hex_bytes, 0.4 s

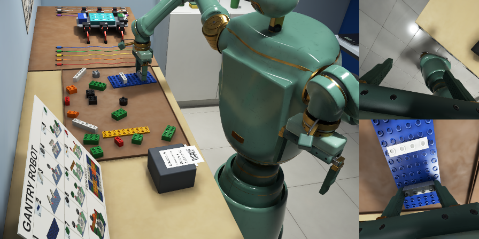R -101 714 1357, 0 100 0, -43 -1 90, 63. L 314 506 565, 0 100 0, -65 0 76, 110. Base. Camera 1563, 5 57 82, 100 -9 0

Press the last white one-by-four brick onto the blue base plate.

8007FF7E07F480980684F800800800800800800000800800800
